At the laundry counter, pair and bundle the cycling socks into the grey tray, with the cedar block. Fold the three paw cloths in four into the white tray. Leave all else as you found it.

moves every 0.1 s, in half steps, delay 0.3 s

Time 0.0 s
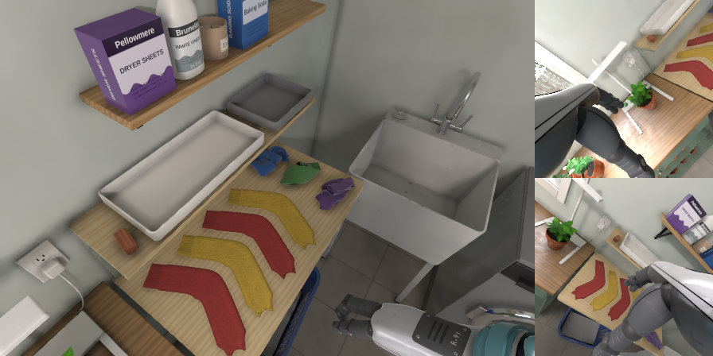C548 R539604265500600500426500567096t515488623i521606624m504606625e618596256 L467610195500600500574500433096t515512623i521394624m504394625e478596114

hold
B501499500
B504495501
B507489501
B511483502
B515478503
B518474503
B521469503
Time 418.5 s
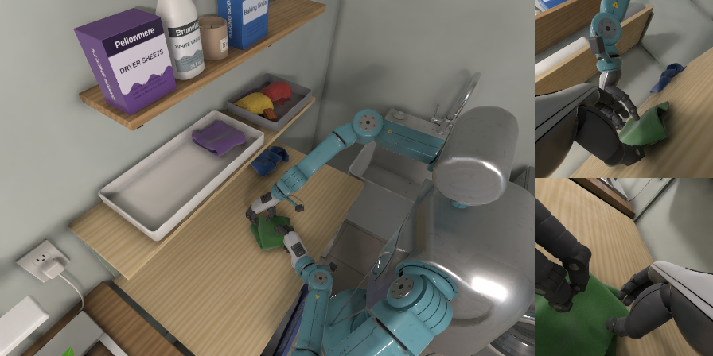C548 R501726394497600500402498479031t515524624i521569626m504570625e582648433 L520725374465574557538567436049t515486624i521421625m504421625e529692260

Rt500503500i500495500
R503500500t500504500i500495500m500495500
Rt500504500m500496500
Rt500504500i500494500m500495500
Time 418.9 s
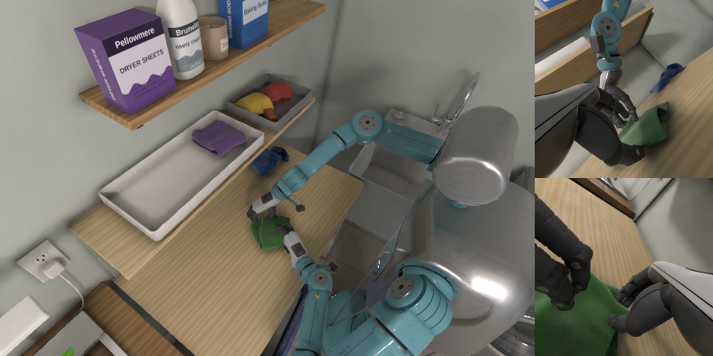C548 R501726394498600500402498479022t515529624i521564626m504566625e583649434 L520725374465574557538567436049t515486624i521421625m504421625e529692260

Rt500504500i500494500m500495500
Rt500504500i500493500m500494500
Rt500505500i500493499m500494500
Rt500505500i500492499m500494500
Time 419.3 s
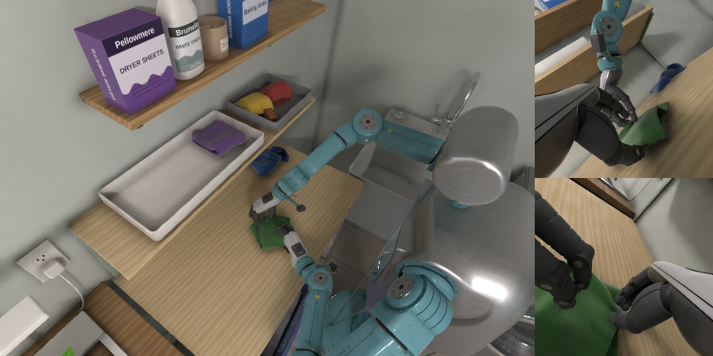C548 R502726394498600500402498479012t516533624i521559626m505560626e583649435 L520724374465574557538567436049t515486624i521421625m504421625e529692260

Rt500506499i500493498m500494499
Rt499507499m500494499
Rt500506499m500498499
Rt501514496i498491497m500496498
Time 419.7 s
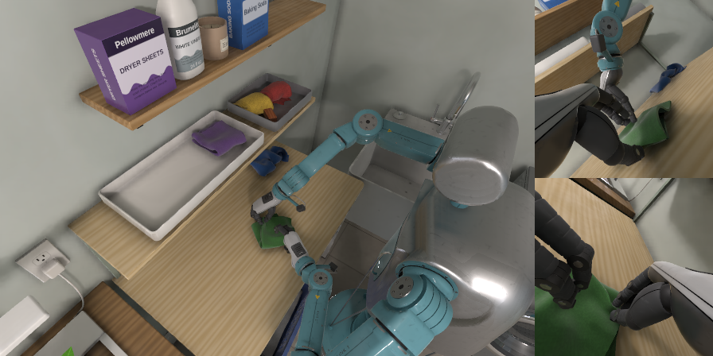C548 R502726394497600500402498479003t516536625i522553626m505553626e583649435 L520725374465574557538567436049t515486624i521421625m504421625e529692260

Rt502521492i497485494m500493496
Rt502524491i497483493m500492496
hold
hold
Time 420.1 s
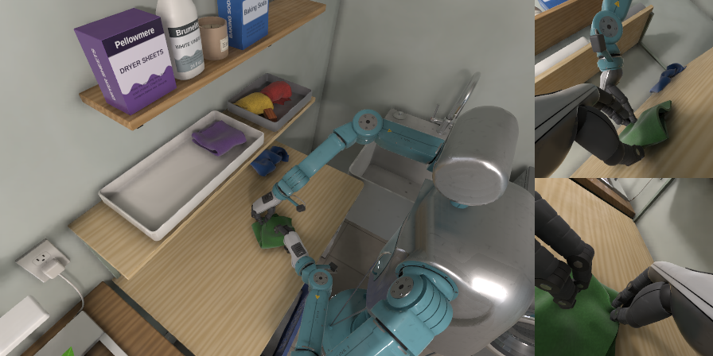C548 R502726394497600500402498479000t515537625i522552626m504551626e583649435 L520724374465574557538567436049t515486624i521421625m504421625e529692260

Rt502524491m501493497
hold
Rm501493496
Rm501492496
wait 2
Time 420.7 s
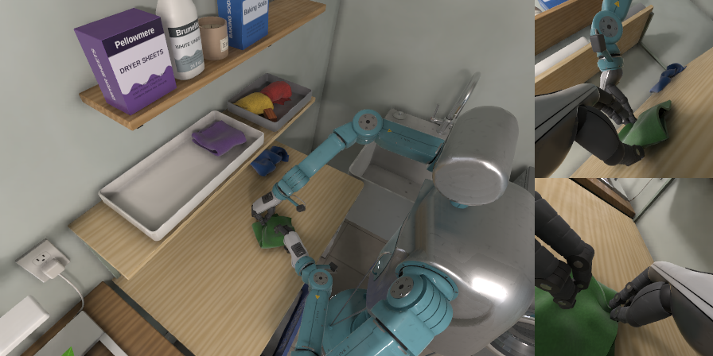C548 R502726394498600500402498479000t516538625i527548625m504549625e583649435 L520724374465574557538567436049t515486624i521421625m504421625e529692260

R500494500t501521492i493490495m501495497
R500488500t500508496i495499499m500505499
R500482500t500492498i497513500m500513500
R500478500t501486500i499518501m500515500
R503476503499498502500t502485500i499521500m501517500
R507478504497494503500t500491500i499511499m500510500
R515484510496488507500t500497500i499502499m500504500
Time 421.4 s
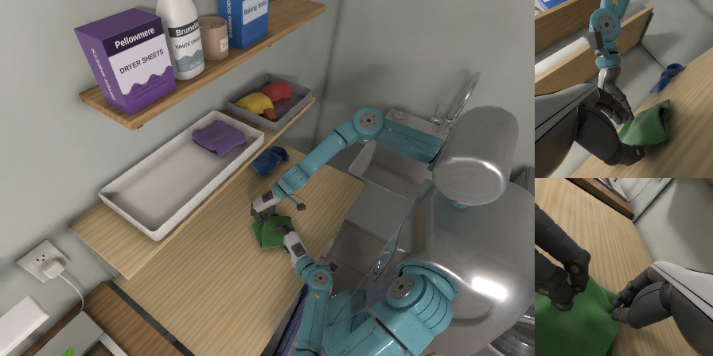C548 R502724394497600500402497479001t514538624i522553626m504554625e583648435 L520724374465574557538567436049t515486624i521421625m504421625e529692260

R522492514495484512500
R528496519493480515500
R531498519490478515500
R533498520491478516500
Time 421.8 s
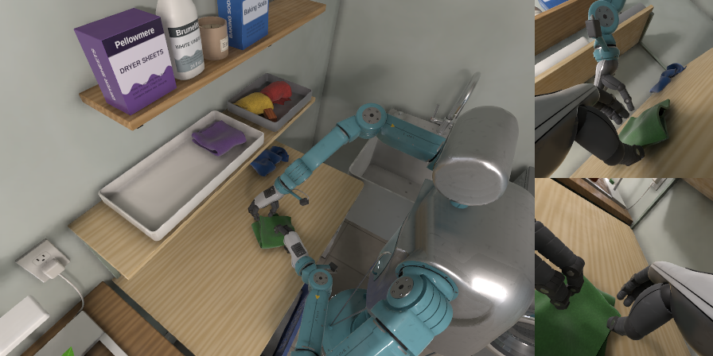C548 R503719395494600498403494475031t515524624i521570625m504569625e586645439 L520724374465574557538567436049t515486624i521421625m504421625e529692260

R533498520491478516500
R533500517493476515500
R530500517493476515500e516456506
R528498519491478516500e499432483
